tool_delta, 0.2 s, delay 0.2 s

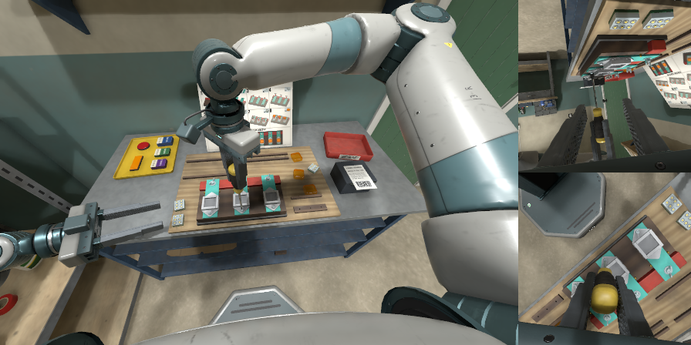R -58 355 283, 1 100 -2, -72 2 69, 29. L -270 419 214, 86 26 43, -45 0 90, 54. Base. Camera 574, 0 75 66, 100 0 0

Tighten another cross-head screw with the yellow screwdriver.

R502499500500497382492 L500500500 B500500500
